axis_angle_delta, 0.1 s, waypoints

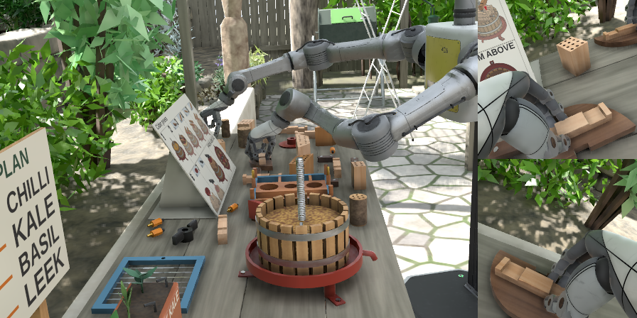R 823 -465 35, 8 21 -97, 93 -37 0, 16, tips 16 34 134, 25 66 135, 6 66 134, -11 44 66. L 679 -145 35, -5 -29 -96, -99 16 0, 16, tips 16 -35 134, 26 -67 135, 7 -67 134, -11 -44 67. Base. Camera 993 1698 602, -12 -95 -29, -99 15 -7

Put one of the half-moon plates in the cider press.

right position: 0.1 0.0 1.7; rotation: 0.95 0.32 0.06 0.4; gripper: 0.2; thumb: 0.4 3.3 -1.4; index: -0.3 -1.8 -0.7; middle: -0.1 -1.4 -0.6; ring: 0.0 0.0 0.0
left position: 0.0 0.0 1.6; rotation: -0.08 0.99 0.13 0.7; gripper: 0.2; thumb: 0.4 -3.3 -1.4; index: -0.3 1.8 -0.7; middle: -0.1 1.5 -0.5; ring: 0.0 0.0 0.0
base: 0.0 0.0 0.0
